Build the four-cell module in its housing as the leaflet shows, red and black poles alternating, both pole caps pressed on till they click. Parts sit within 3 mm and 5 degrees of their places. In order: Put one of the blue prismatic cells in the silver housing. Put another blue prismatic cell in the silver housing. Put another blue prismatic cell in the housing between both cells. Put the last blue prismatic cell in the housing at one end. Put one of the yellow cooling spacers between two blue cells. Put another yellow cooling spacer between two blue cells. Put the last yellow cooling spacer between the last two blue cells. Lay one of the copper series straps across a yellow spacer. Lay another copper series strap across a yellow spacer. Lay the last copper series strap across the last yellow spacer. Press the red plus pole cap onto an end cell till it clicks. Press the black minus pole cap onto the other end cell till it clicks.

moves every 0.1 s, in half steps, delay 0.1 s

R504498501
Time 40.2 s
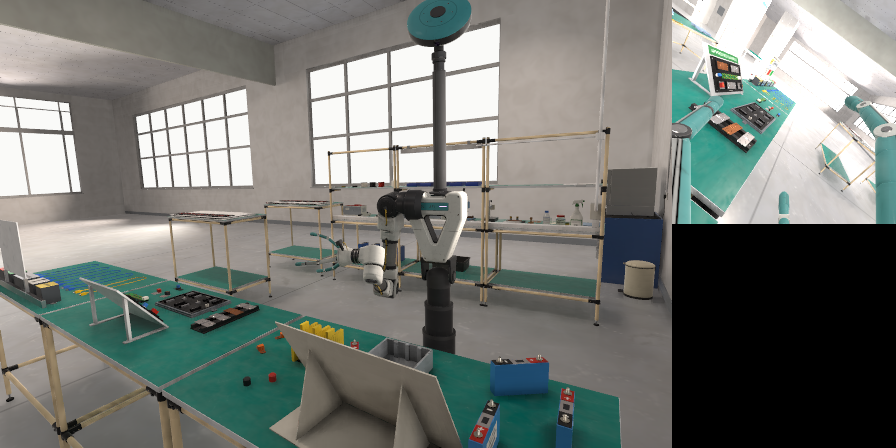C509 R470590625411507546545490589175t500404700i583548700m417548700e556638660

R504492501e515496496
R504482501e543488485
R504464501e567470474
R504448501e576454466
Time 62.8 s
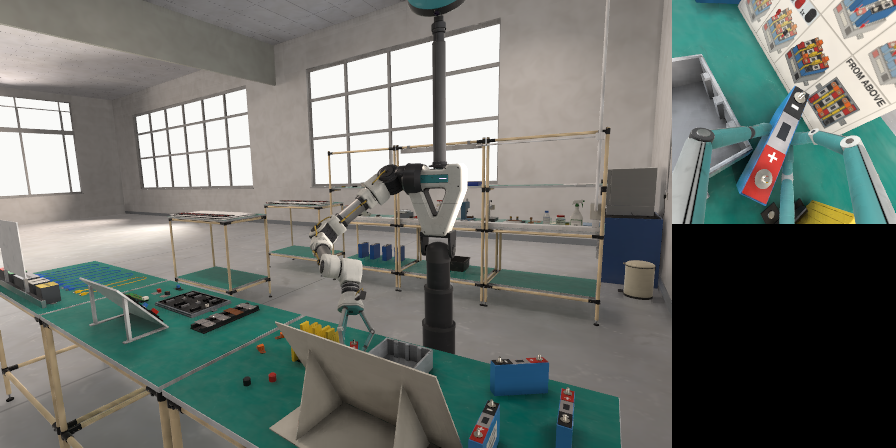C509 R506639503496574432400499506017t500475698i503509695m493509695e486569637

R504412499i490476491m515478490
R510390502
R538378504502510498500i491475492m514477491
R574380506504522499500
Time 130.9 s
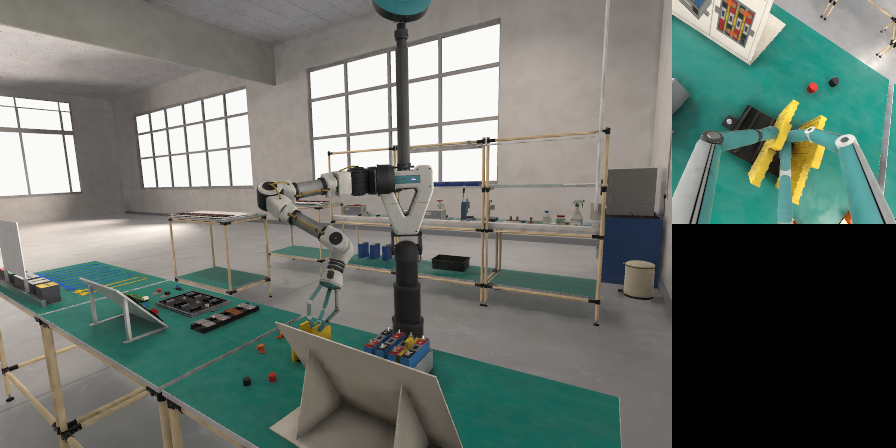C509 R479631539466582454419500559006t500486699i505505697m495505697e437523607

R508438499
R519412495i489483493m511483493
R543398485e504462488
R577394472i490483493m510483493
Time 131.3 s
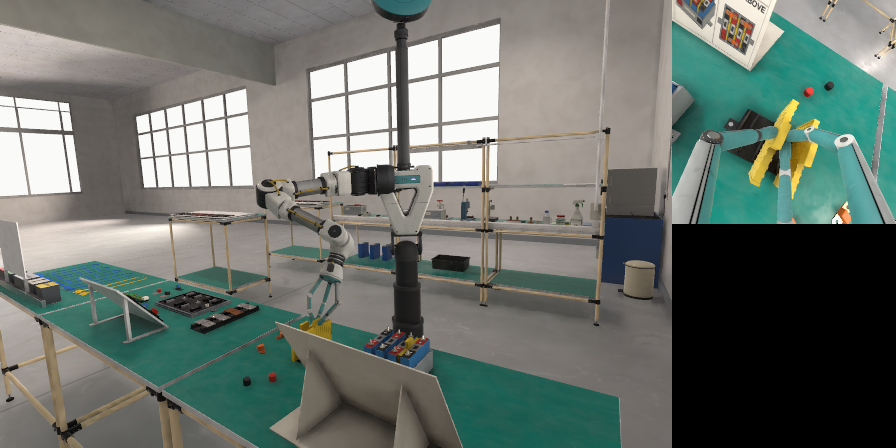C509 R480622538466582453419500559006t500485699i505504698m495504698e436519609

R612404459
R636418449t500522492m509483493
R649434445e588482358
R653446444i491483493m508483494
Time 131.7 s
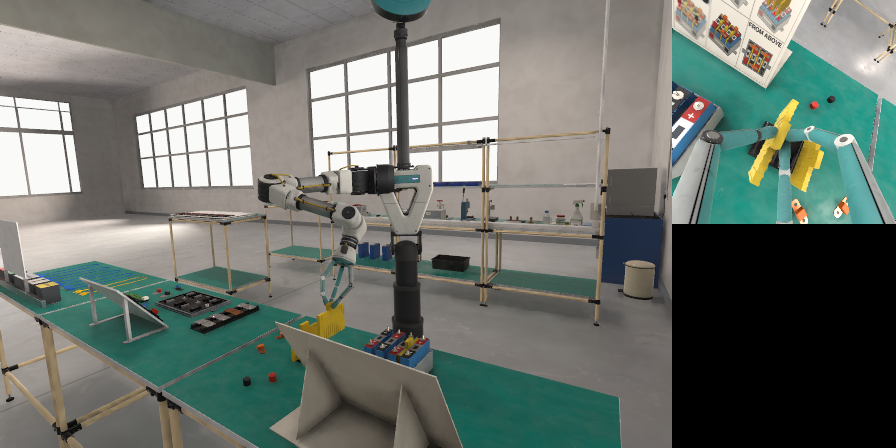C509 R497607532466582454419500559006t500485699i505504698m495504698e446515590

R657456444
R659466443
R657480444i492482494m507483494
R648498447
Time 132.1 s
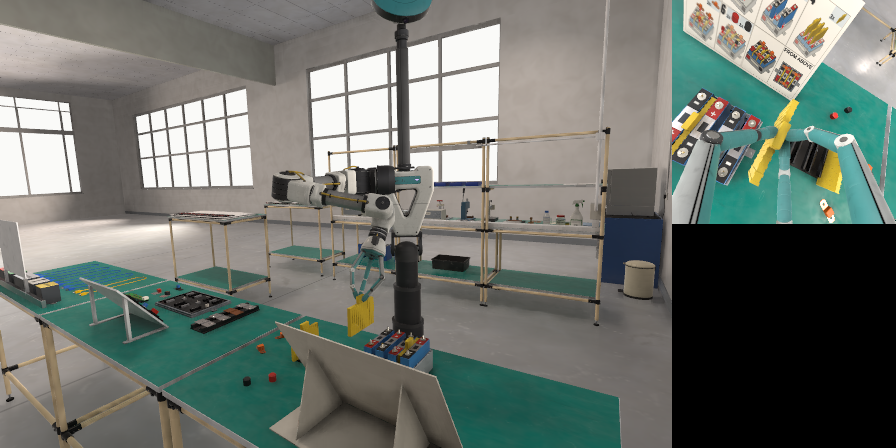C509 R522600522466582454419500559006t500485699i505504698m495504698e466514568

R622516457
R584534471e578524456
R547536485
R521526495
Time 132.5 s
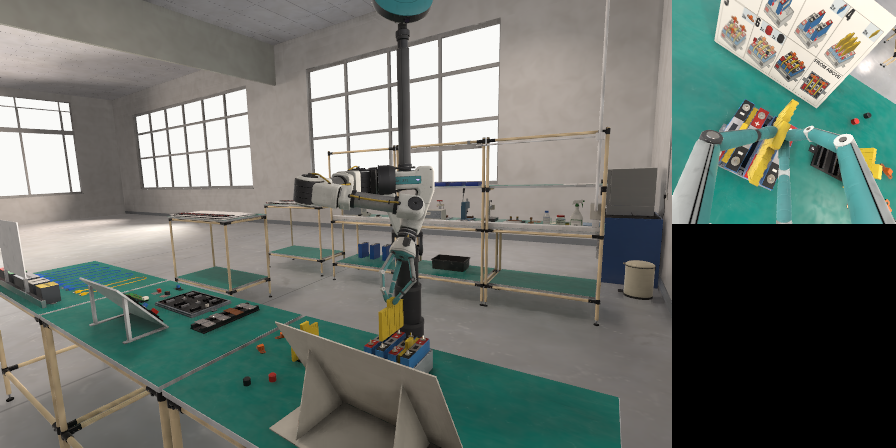C509 R541604515466582454420500560006t500484699i505503698m495503698e482518558

hold
hold
hold
hold
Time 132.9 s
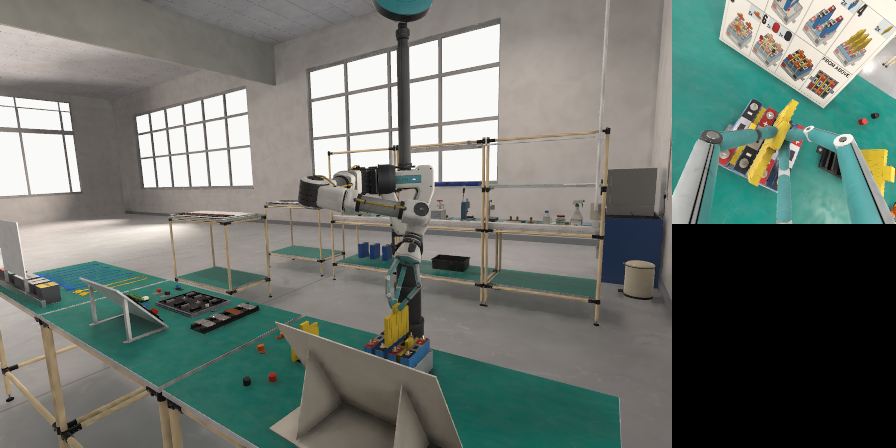C509 R542606514466582454419500559006t500484699i505503698m495503698e482519558

R500500500502498498500
R498502498507496495500
R498510498
R500518500
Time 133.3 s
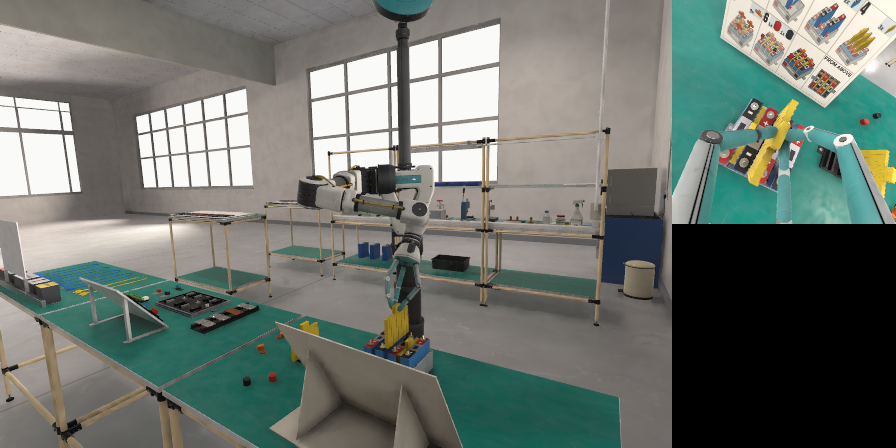C509 R541607514468584455419500558006t500484699i505503698m495503698e481519559

R502528502
R502532502
R502536502
R502536502
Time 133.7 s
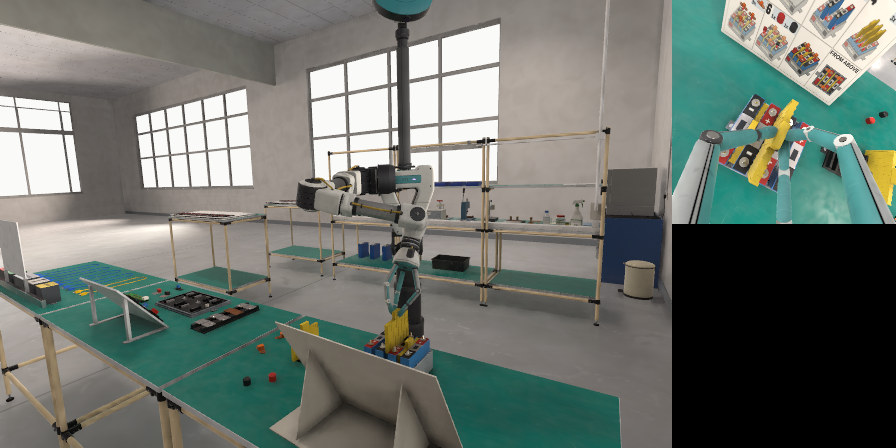C509 R541612514469584456418500558006t500484699i505503698m495503698e481522559

R502532502
R502526502
R502520500
R500514498
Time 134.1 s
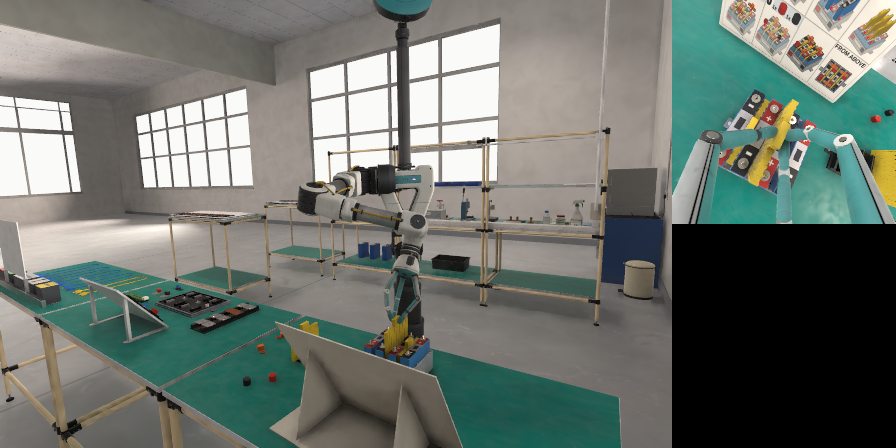C509 R541617514469584456418500558006t500484699i505503698m495503698e481525559

R501512496
R500512498
R503516505495500503500t500524491m506483494
R508516511493500505500
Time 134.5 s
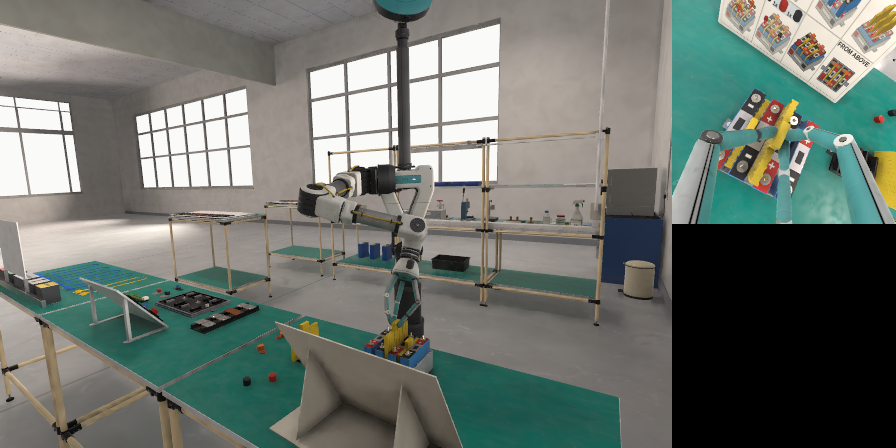C509 R541619513469584455418500558006t500484699i505504698m495503698e482526559

R508512511493500505500
R507506507
R504500503498500502500
hold
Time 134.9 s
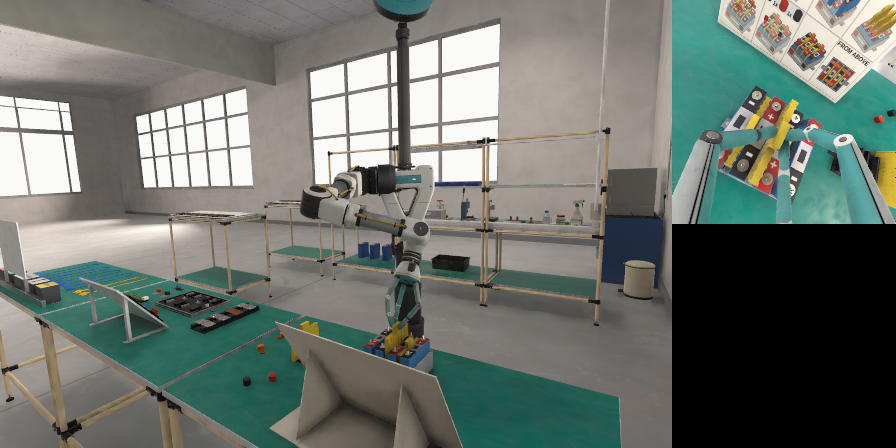C509 R541621514467582453418500558006t500484699i505504698m494503698e484528558

hold
R504518503
R504540503
R502556502
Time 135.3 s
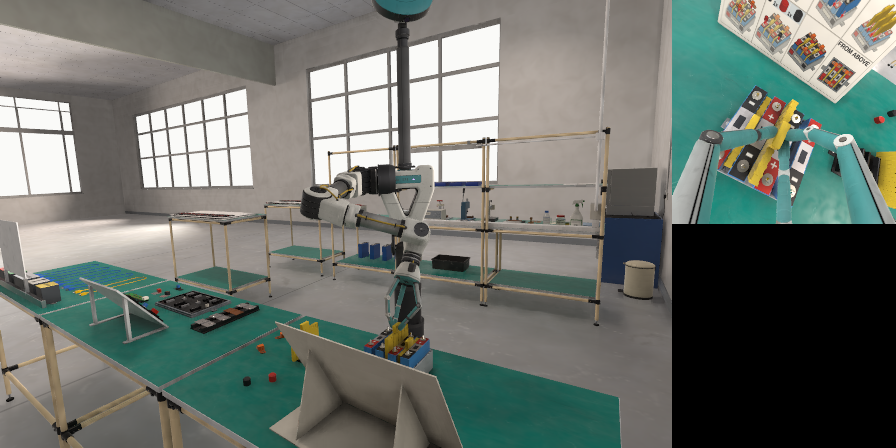C509 R541624514467582453418500558006t500484699i505504698m494503698e484529558

R502556502t500518493i493490495m506491496
R502540502t500506498i498496499m502496499
Rt500499500i501500500m499500500
Rt500499500i501500500m499500500
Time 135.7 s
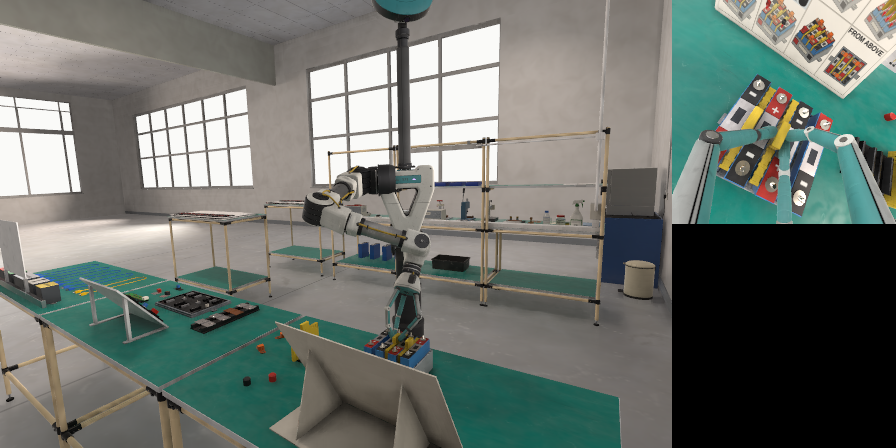C509 R541631514467582453418500558008t500483699i505504698m494504698e486534559

Rt500499500i502501500m498501500
Rt500498500i502501500m497501500
Rt500497500i504502500m496502500
Rt500497500i503501500m495502500
Rt500499500
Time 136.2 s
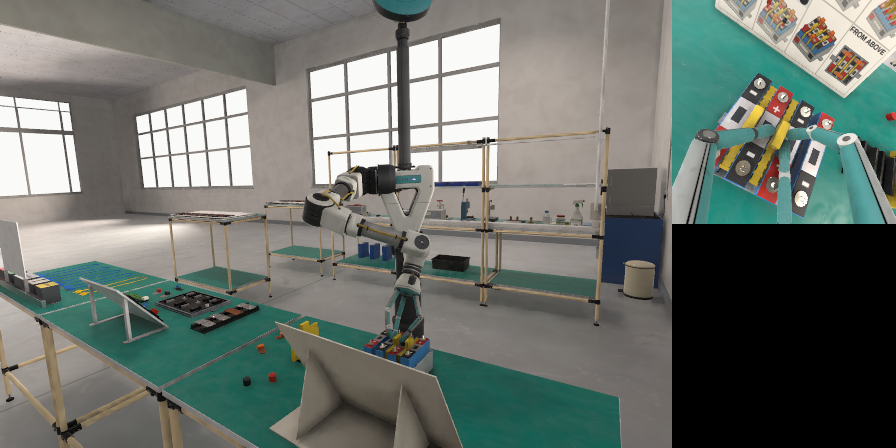C509 R541631514467582453418500558016t500478699i510507698m492506697e486534559

Rt500502500m495501501
Rt500504500m495501501
hold
Rm495501502
Rm495501502
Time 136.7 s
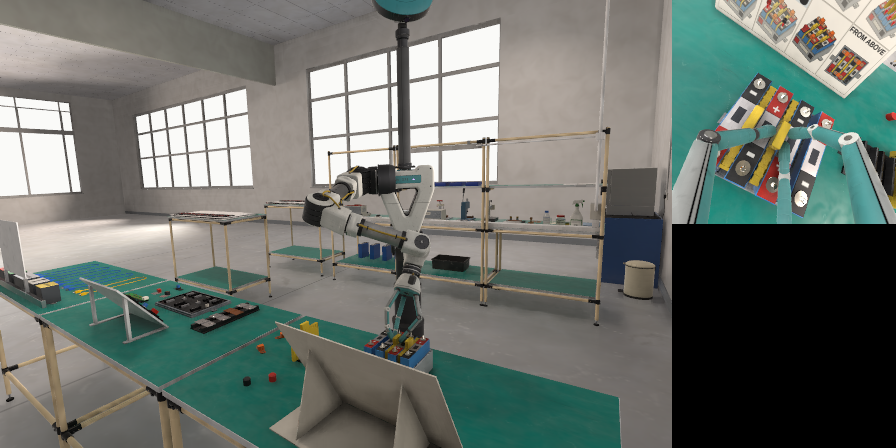C509 R541631514467582453418500558014t500482699i510507698m491506697e486534559

hold
Rm494501502
hold
R502484502
R502460502m494501503
R487432508498500502500t500497500i507503501m487505503
R458414522494500501500t500496500i508504501m493505501
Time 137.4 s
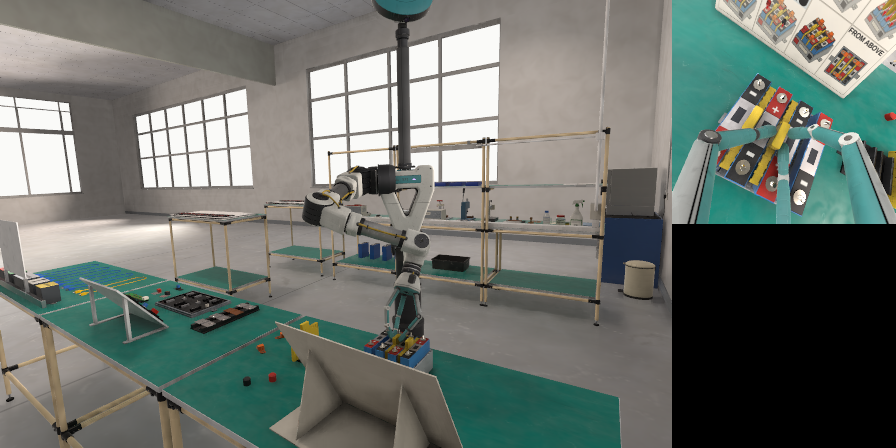C509 R541628514467582453418500558018t500482699i510507698m485507700e484531559

R421416540489498504500i508504501m497503499
R383432556483498503500e386448565
R359454568481498505500e373454585
R348470573481500503500e365462606
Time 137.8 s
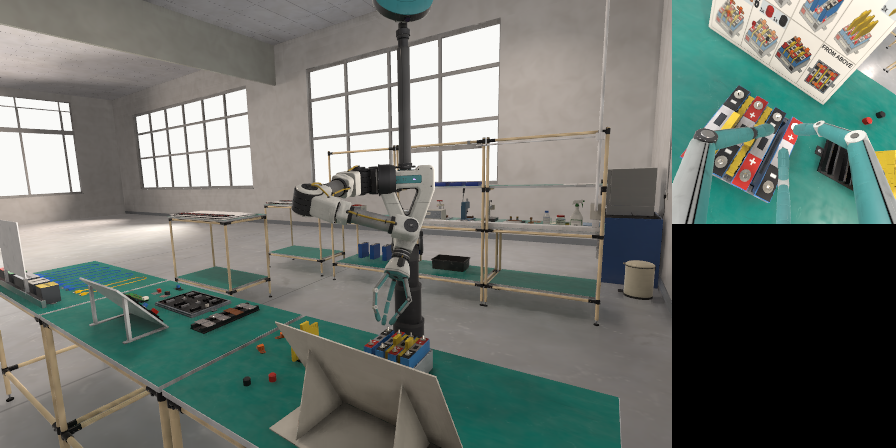C509 R528616520466578447418503557031t500478699i518511699m480511699e468523567

R346480574m500501500e364464626
R344486574498502502500e367464647
R344490572506502501500e371462668
R344496572514504498500
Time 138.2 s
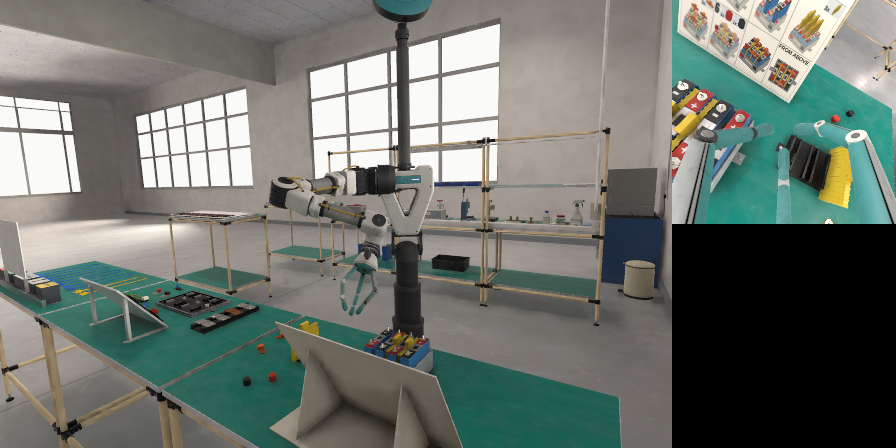C509 R503613531466574443418506556031t500478699i519511699m481511699e447517589

R349504569519504497500
R356514566519504497500
R378524555515504496500
R410534542511502498500
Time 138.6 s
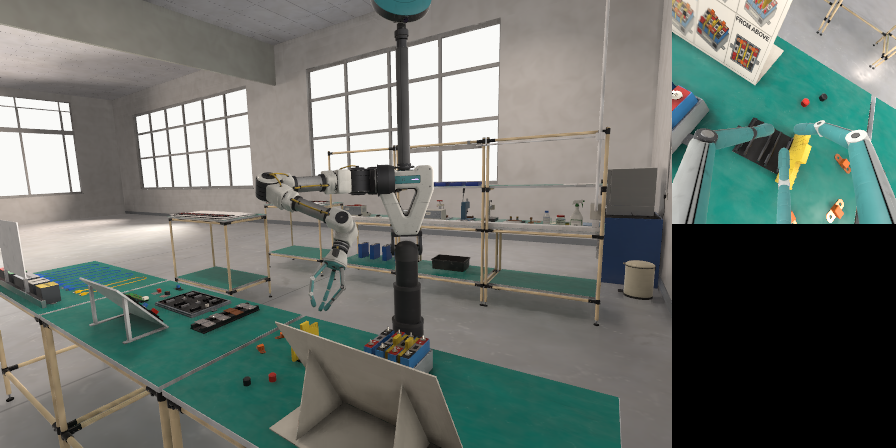C509 R478614542466580451419501558031t500478699i519511699m481511699e433514619

R443532527
hold
hold
hold
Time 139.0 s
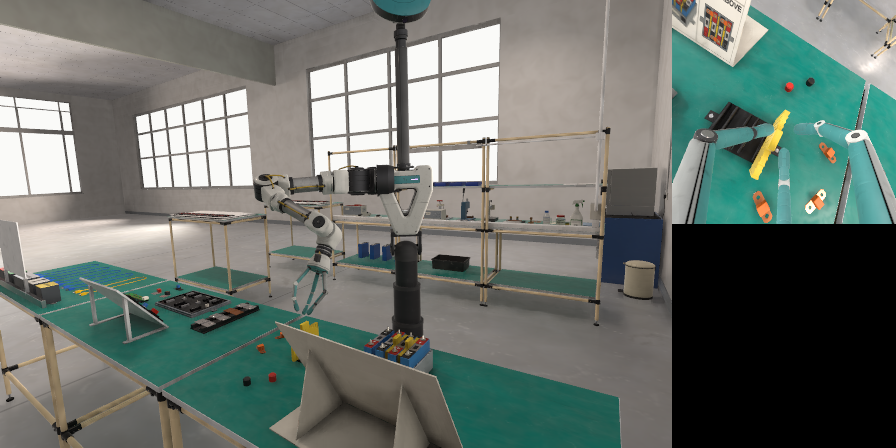C509 R468619547467582454419500559031t500478699i519511699m481511699e431516628

hold
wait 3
R504498501
hold
hold
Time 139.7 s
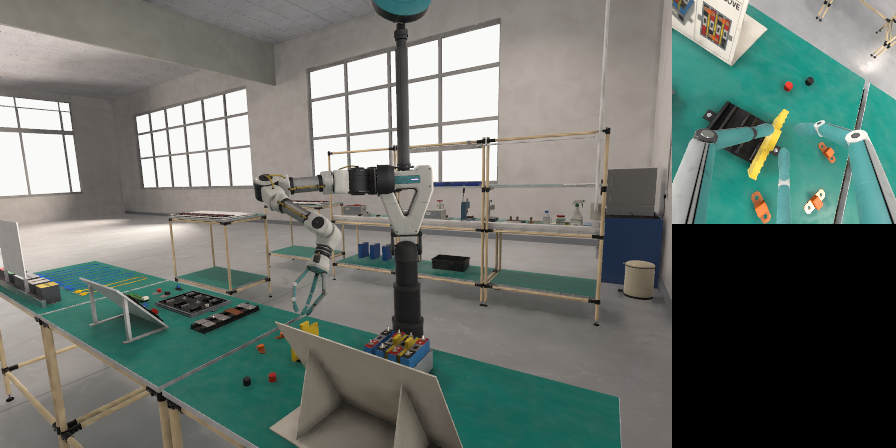C509 R468619547466582454419500559031t500478699i519511699m481511699e431516627

hold
R504518501
R506536501e504504478
R506552501
R504552503t500502500i498499500m502499500
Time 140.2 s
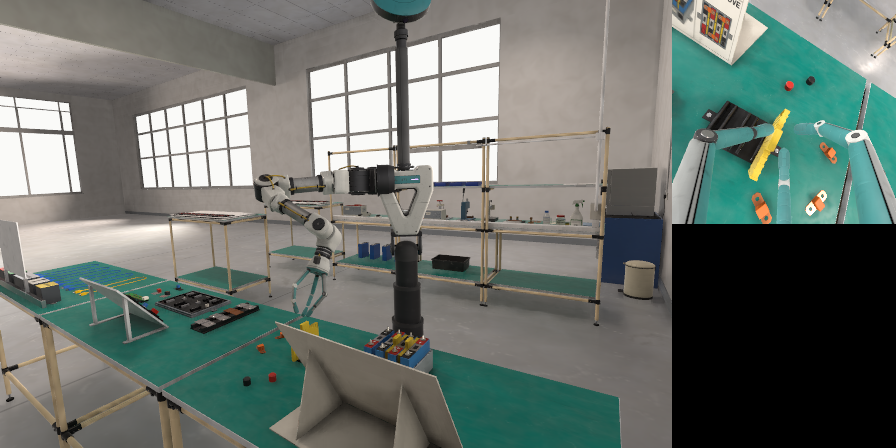C509 R468623546466582454419500559031t500478699i519511699m481511699e432516624

R504546503t500504500i496498500m503498500
R501536504t500504500m503498500
R504522503t500504500i496498500m503498500
Rt500504500i496498500m503498500
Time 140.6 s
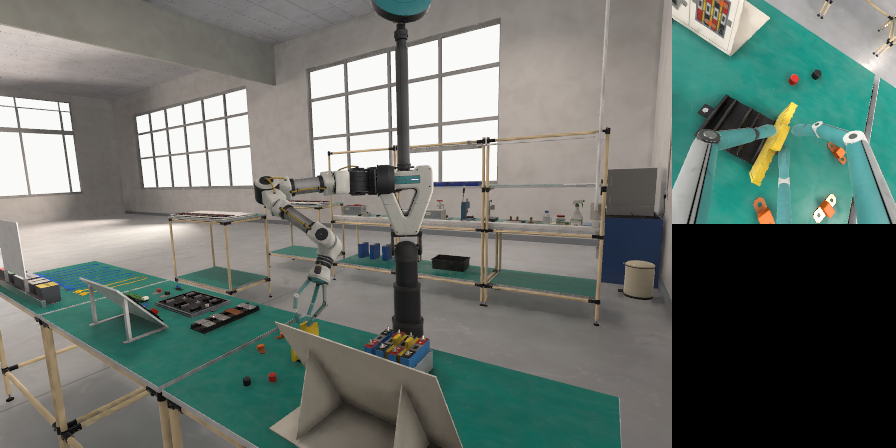C509 R468630547466582454419500559024t500482699i515509699m484510699e433518620

Rt500504500i496498500m503498500
Rt500504500i496497500m503498500
Rt500499500i496497500m504498500
Rt500499500i496497500m499500500
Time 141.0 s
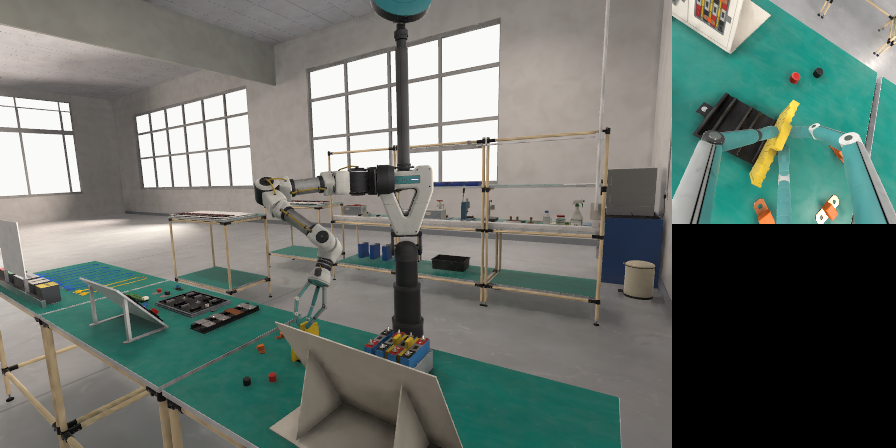C509 R468631546466582454419500559016t500485700i511507700m487508699e433518619

Ri495496500
R502496502t500509497i493495497m507496497
R502484502t500517494i486490492m518490493
R504462503t500522492i480486489m524486490
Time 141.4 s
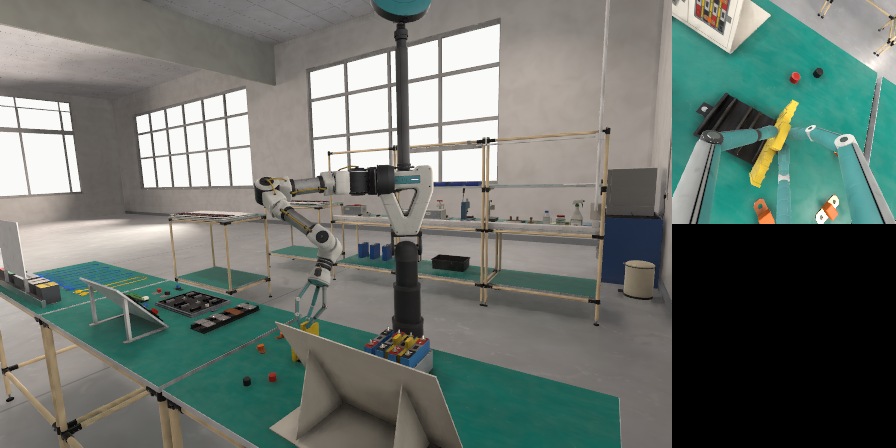C509 R468631547466582454419500559009t500486699i506506699m492506697e433518620

R510434500i483485490m516487492
R521410495i485484491m512487494
R549396484t500519493m511487494
R582394469i486483491m511486494
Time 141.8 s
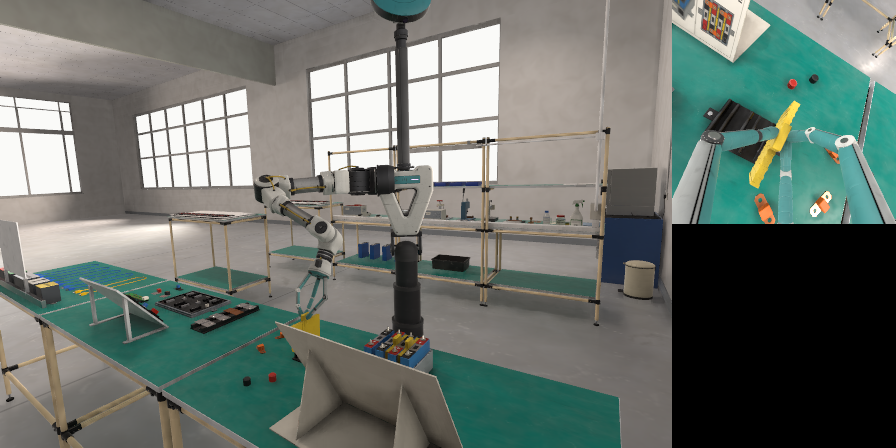C509 R471619546467582453419500559006t500486699i504506698m495506697e432515624

R617404454
R641420446m510485494e558472343
R653434442i487482492e576472330
R660446441e595478329
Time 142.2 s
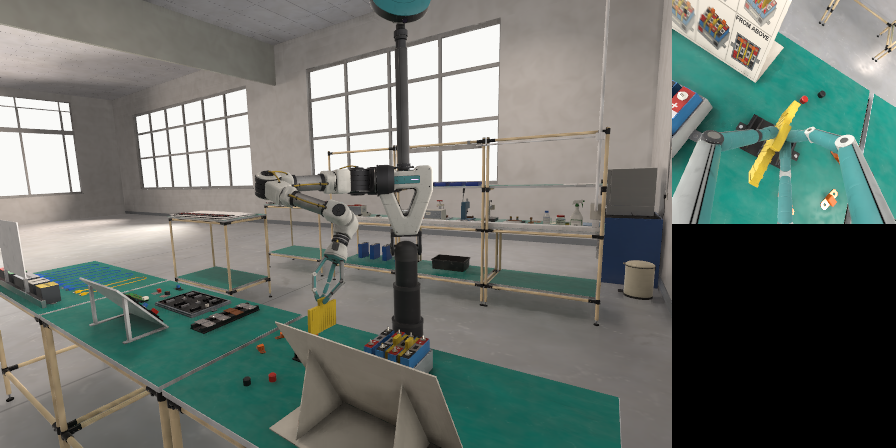C509 R490605537466582454419500559006t500486699i504505698m495505697e440511601

R662458441e612486336
R664468441i489482492m509485494e624494348
R660482441
R653498444
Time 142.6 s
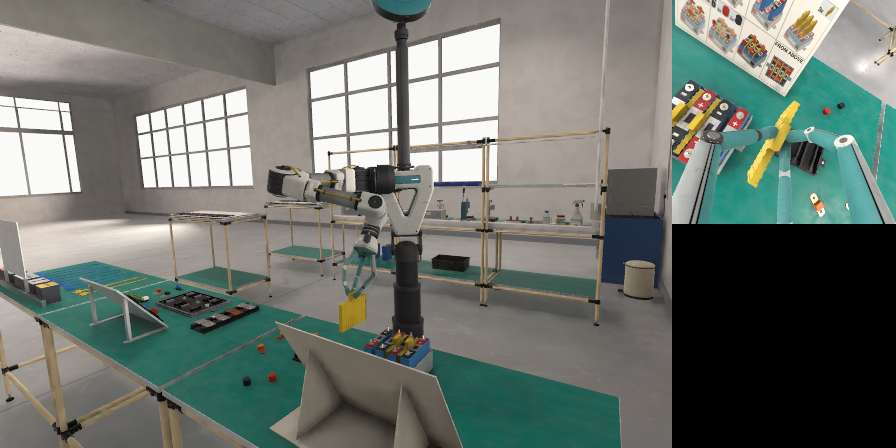C509 R516600527466582454419500559006t500485699i504505698m494504697e459509575

R627516454
R590532470i490481493m508485495
R549536486
R521526495
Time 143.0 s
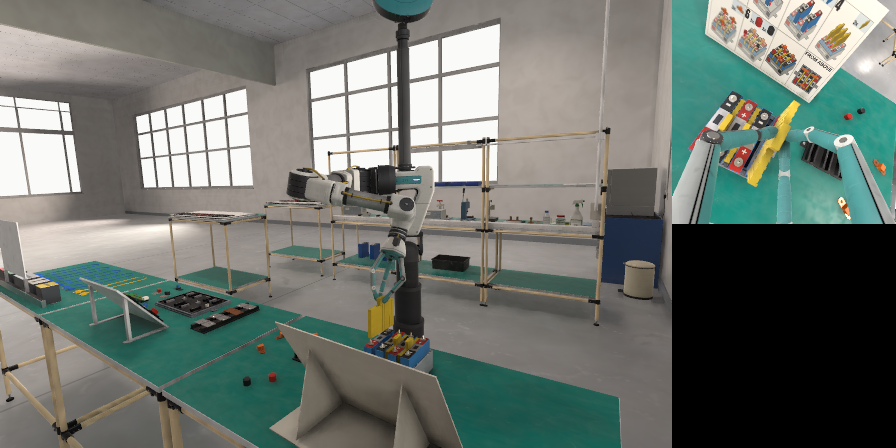C509 R533604521466582454419499559006t500485699i504504698m494504697e475514562

Rt500522492i491481492m506486494
hold
Ri492481492m506485495
hold
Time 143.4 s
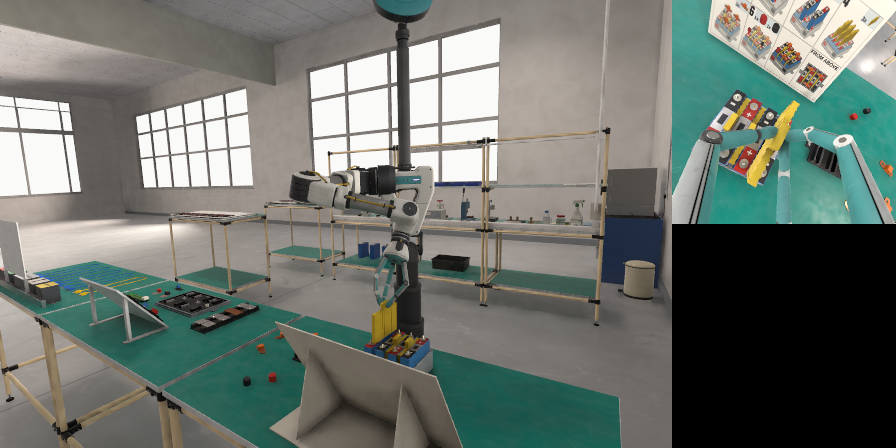C509 R533606520466582454419500559006t500484699i504504698m494503697e475515562

hold
R502496500500498498500i493482493m505485495
R498496498503496496500
R497496495505494493500
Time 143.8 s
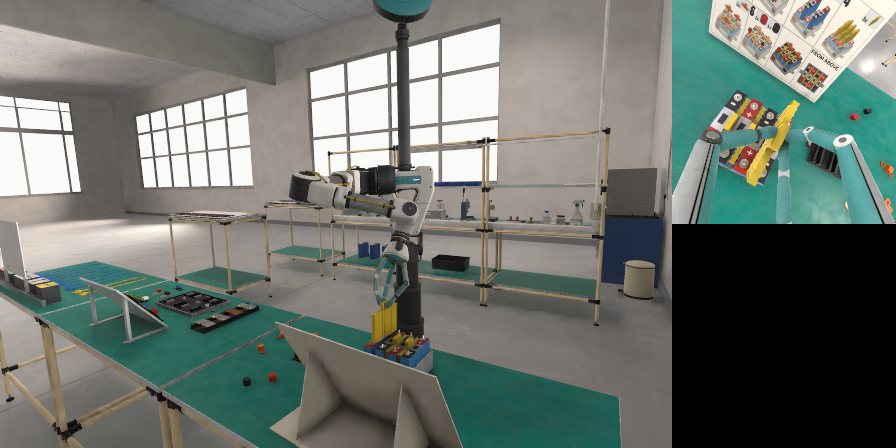C509 R533606520467582454419500558006t500484699i504504698m494503697e474515562

R497498495507492493500
R498500498
R500506500
R504512501
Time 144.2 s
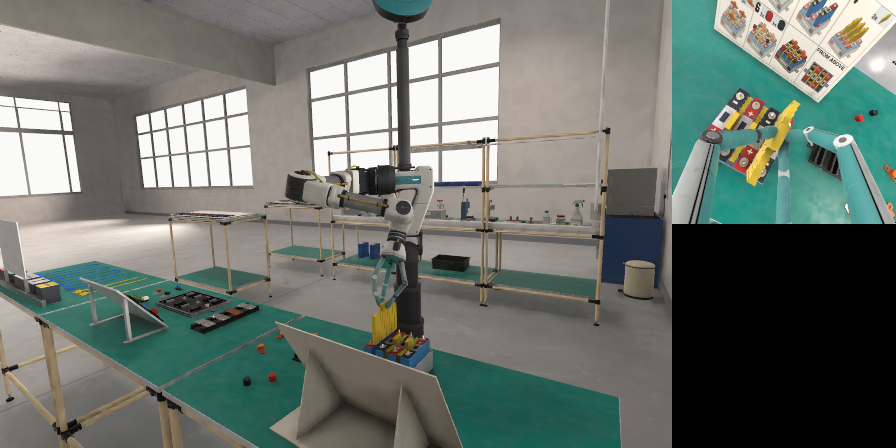C509 R533606520471585455417501556006t500484699i504504698m494503697e471514565

R504520503
R504528503
R502534502
R502538502
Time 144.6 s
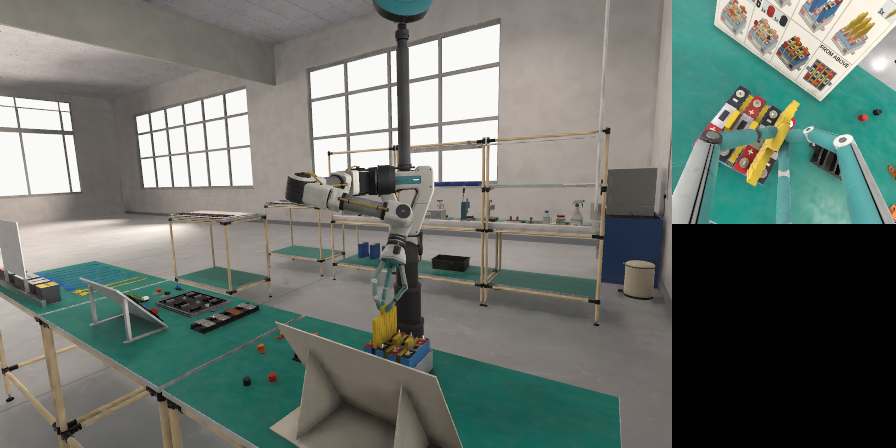C509 R533610519471585455417501555006t500484699i504504698m494503697e472517564

R502536502
R504532503e500514500
R502526500e500508500
R502520500
